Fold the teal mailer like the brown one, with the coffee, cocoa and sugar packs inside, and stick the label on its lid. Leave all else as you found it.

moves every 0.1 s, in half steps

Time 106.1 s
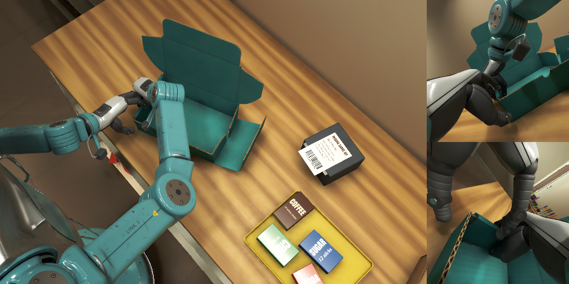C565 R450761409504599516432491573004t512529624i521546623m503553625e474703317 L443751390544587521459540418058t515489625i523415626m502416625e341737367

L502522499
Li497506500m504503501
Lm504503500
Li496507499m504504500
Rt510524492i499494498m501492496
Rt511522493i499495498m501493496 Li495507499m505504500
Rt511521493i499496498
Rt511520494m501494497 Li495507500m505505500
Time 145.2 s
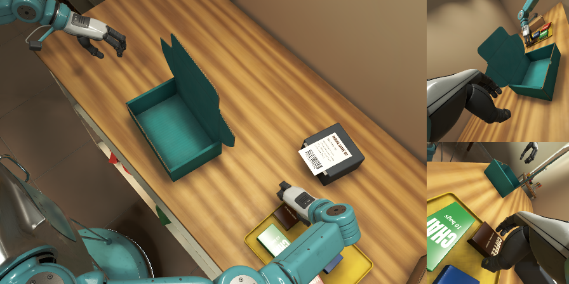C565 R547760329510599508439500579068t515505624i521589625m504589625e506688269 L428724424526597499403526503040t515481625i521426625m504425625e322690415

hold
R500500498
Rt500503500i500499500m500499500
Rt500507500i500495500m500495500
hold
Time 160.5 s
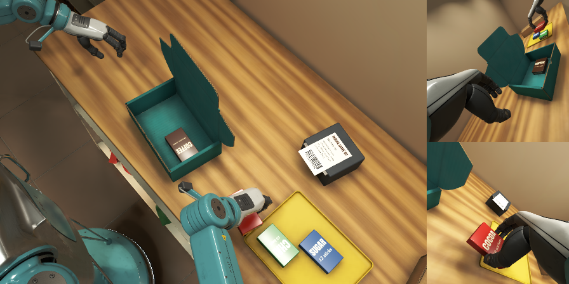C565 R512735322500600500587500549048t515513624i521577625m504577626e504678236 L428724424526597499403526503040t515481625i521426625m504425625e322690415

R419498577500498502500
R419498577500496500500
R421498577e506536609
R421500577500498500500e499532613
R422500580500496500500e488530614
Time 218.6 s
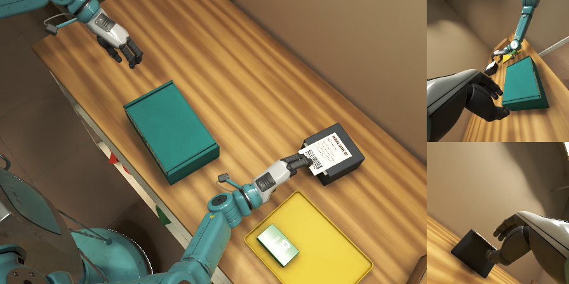C565 R549746352574553541547415525034t515522624i521572625m504572625e476704270 L440721416515599492412517545030t515476625i521431625m505431626e345680412

R533506516
R534504519
R525502516
R513502507
hold
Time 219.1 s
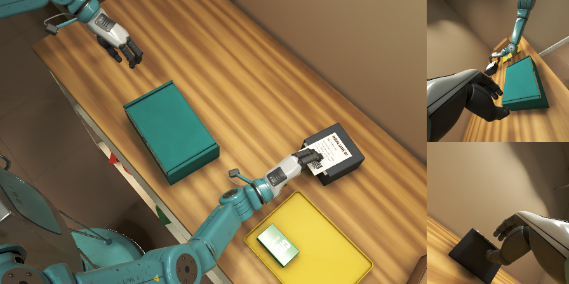C565 R556747356574553541547415525034t515522624i521572625m504572625e477700281 L440721416515599492412517545030t515476625i521431625m505431626e345680412

hold
hold
Rt500504500i500495500m500495500
hold
Ri500495500m500495500
Rt500503500i500495500m500495500
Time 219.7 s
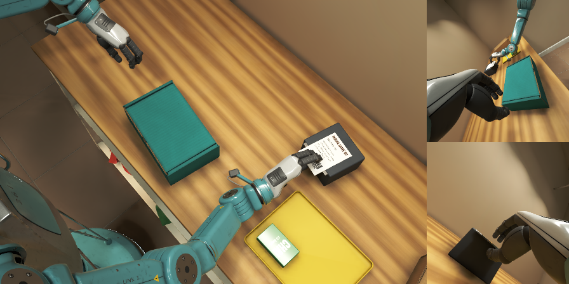C565 R556747356574553541547415525025t515526624i521566625m504566625e477700281 L440721416515599492412517545030t515476625i521431625m505431626e345680412

Ri500495500m500495500
Rt500503500i500495500m500495500
Rt500503500i500495500m500495500
Rt500503500i500495500m500495500
Rt500503500i500495500m500495500
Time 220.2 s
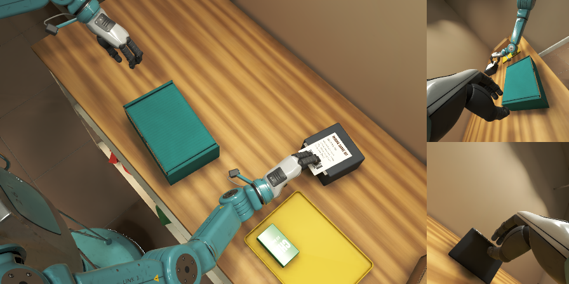C565 R556747356574553541547415525014t515529624i521559626m504559625e477700281 L440721416515599492412517545030t515476625i521431625m505431626e345680412

Rt500504500i500494500m500495500
Rt500504500i500494500m500495500
Rt500504501i500494500m500495500
Rt500504501m500496500
Rt500505500i500499499
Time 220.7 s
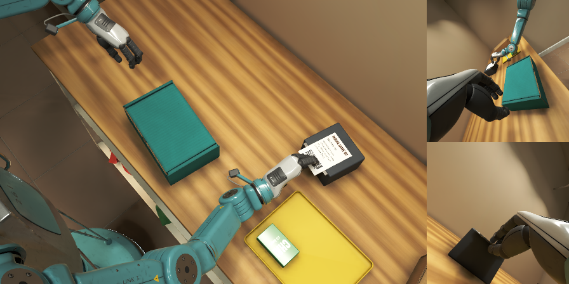C565 R556747356574553541547415525003t515534625i521552626m504553626e477700281 L440720416515598492412517545030t515476625i521431625m505431626e345680412

Rt500507499m500500499
Rt500505499i500499499m500498499
R500494500t500508498i500494498m500496499
R500480500t501513496i499491497m500495498
R500466500t501516494i499489496m501495497
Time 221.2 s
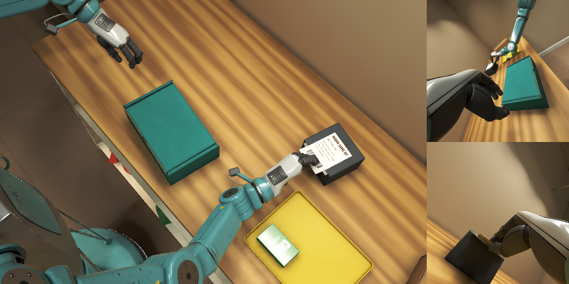C565 R556744356574553541547415525000t515537625i521549625m504550625e477701279 L440721416515599492412517545030t515476625i521431625m505431626e345680412

R496454499
R493444496t501514495m500496498 L498500500502500500500
R493440494
R493438496
R493438496e513492464 L502500500
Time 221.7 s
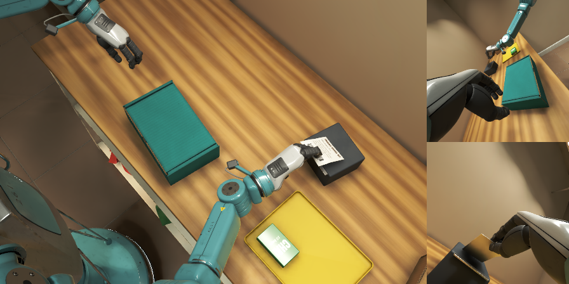C565 R555729355574554541547416526000t515538624i522548625m503550625e480701267 L440721416515599493412517545030t515476625i521431625m505431626e345680412

R495452497e513492474
R498476500
hold
hold
hold
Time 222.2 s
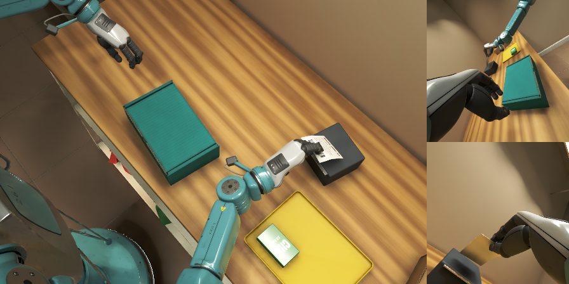C565 R554724355574553541547415526000t515538624i522548625m503550625e481700263 L440721416515599493412517545030t515476625i521431625m505431626e345680412

R456498510
R414496522500498500500
R394496527
R397496526500498498500
R397496526e468522504
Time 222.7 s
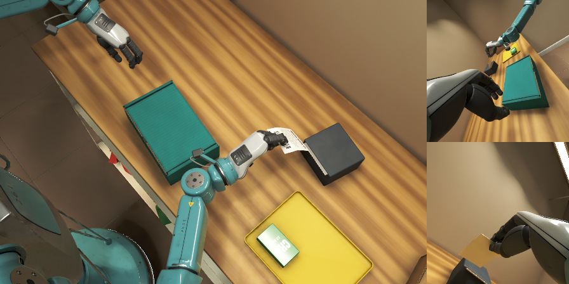C565 R532723360574553542546415526000t515538624i522548625m503550625e474706262 L440721416515599493412517545030t515476625i521431625m505431626e345680412

R397496526500498500500
R396496528500496500500
R397496526
R399494526500498500500
R399496526500498500500
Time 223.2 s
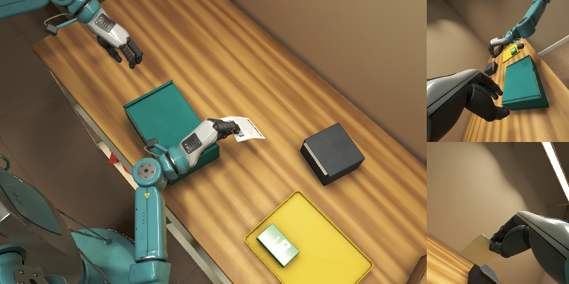C565 R504722368573553543545415527000t515538624i522548625m503550625e464712266 L440721416515599493412517545030t515476625i521431625m505431626e345680412

R396496528500498500500e456516526
R396496528500496500500
R399494526
R399496526500498500500 L505502497500502500500
R399496526500498500500 L534518488508508500500
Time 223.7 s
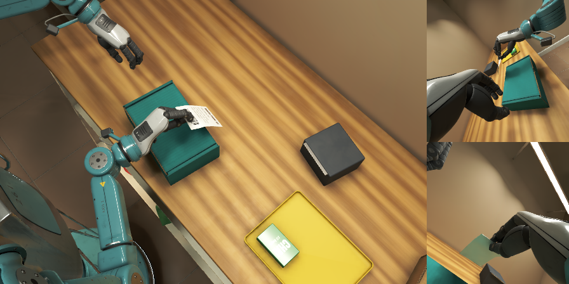C565 R479721374572553545545415528000t515538624i522548625m503550625e450716274 L440721416515599493412517545030t515476625i521431625m505431626e345680412

R403498525500496500500 L566536475516516500500
R427512521 L582542467520518501500
R452526517 L583542465520518501500
R477536511 L578540462518516502500
R491542504 L573536454516514502500
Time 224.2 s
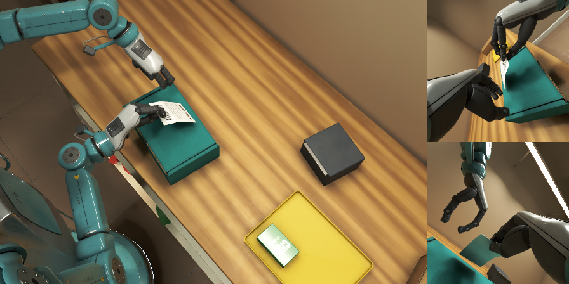C565 R462726380572553546544415529000t515538624i522548625m503550625e440716280 L461732407514599507421506561030t515476625i521431625m505431626e366683407

R497542497 L566530440512508503500
R493538494 L557526428e552504472
R487532493 L549524428503500503500
R486530490e498500501 L542524438503498503500
R486532490e505498505 L529524460
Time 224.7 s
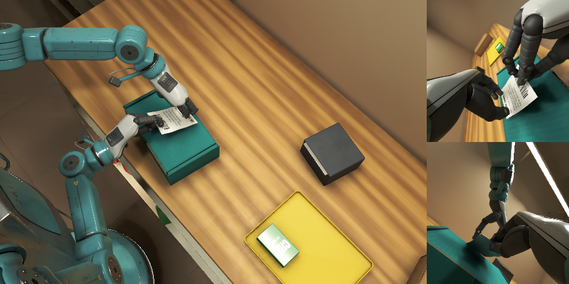C565 R460735378571553546544415529000t515538624i522548625m503550625e438716281 L474738391511599512422501563030t515476625i521431625m505431626e381684399

R488532491e510498509 L515526483
R489532493e509496513 L507528498
R491532496e507496512 L506526501
R495520497t502514496i498490496m501495498e504496509 L503516503
L500508502
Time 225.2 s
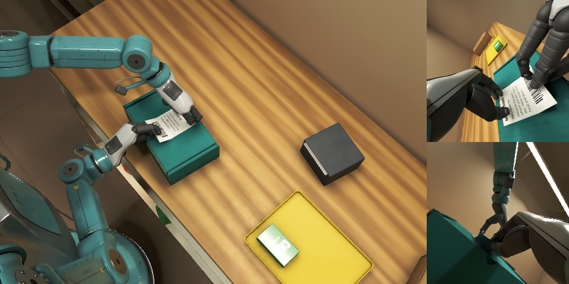C565 R457742376572553546544415529000t515538624i522548625m504550625e440715283 L477744389511599512422501563029t515476625i521432625m505431626e384686395

hold
hold
Rt502511496i499492497m500497498 Li500498501
Rt501504499i500498499m500499499
Rt500499500i500501500m500501500
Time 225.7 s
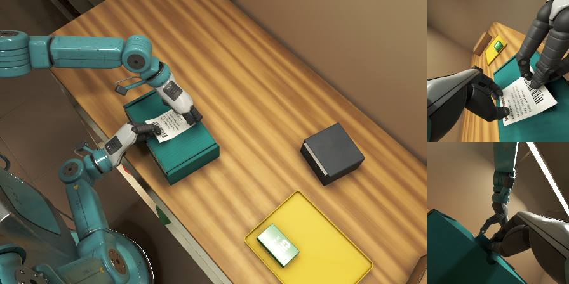C565 R457742376571553546544415529000t515537625i522548625m504550625e440715283 L477744389512599512422502563029t515476625i521432625m505431626e384686395

Rt500499500
Rt500499500i500503501m500503500 Lt500500499i500497500
Rt500499499i500504501m500503500
Rt500496499i500506500m500507500 Li500496501
Rt500491499i500517500m500510500 L498506501502500500500
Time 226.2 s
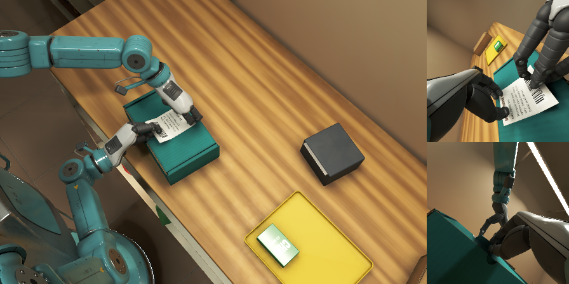C565 R457742376571553546544415529005t515533625i521550625m504555625e440715283 L477744389512599512422502563029t515475624i521432625m505431626e384686395

Rt500491499i500510499 Lt500500501
Ri500509500
Rt501494500
Ri500502501
hold
R496500499 Li499496501
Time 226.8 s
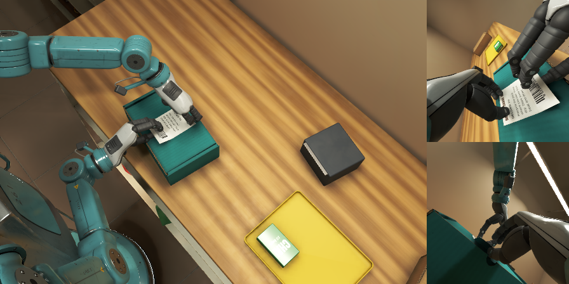C565 R458742377572553546544415529019t515528623i521562626m504562625e440715283 L476744389512599512422502563029t515476625i521431625m505431626e384686395

R496498499
R498496500
R498496500t500497502
R498496500t500499502 Li500495501
R497496497t501500501 Li501495501
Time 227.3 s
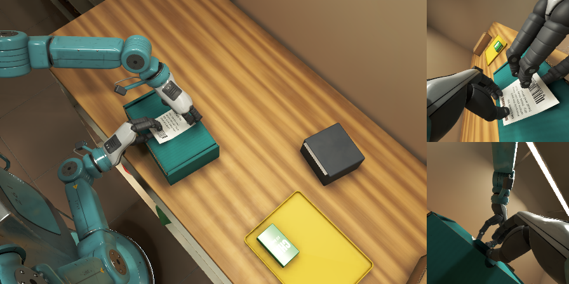C565 R457741376571553546544415529023t515524625i521562626m504562625e440715283 L476744389512599512422502563029t515475625i520431626m505431626e384686395

R488498491500500502500t501502500 Li501495500
R473500483
R459500475496500507500t500503499
R456502470493500513500t500504500
R458516471487500517500t500504500
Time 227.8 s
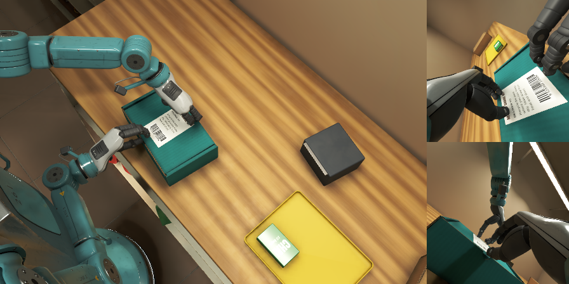C565 R449741372568558545549418531019t516527625i521562626m504562625e437717279 L476744389512599512422502563030t515475625i521429625m505431626e384686395

R462528472484500521500t500504500 L500506500i500498501
R468536478484500523500 Lt500501500
R477540484486500521500 Li500498501
R493540496492500515500
R505536505e509498515
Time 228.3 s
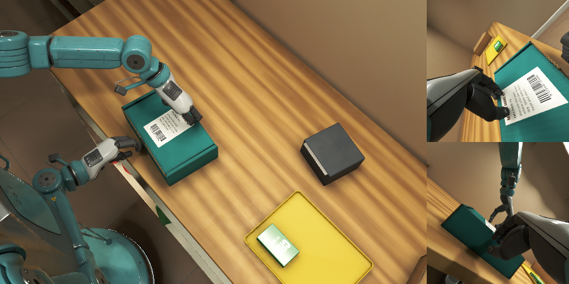C565 R442752367556574537562433540016t516531625i521562626m504562625e432718274 L477744389512599512422502563030t515476625i521430625m505431626e384686395

R509522506e515496516
Li500498501
hold
hold
R502500499 Li500498500
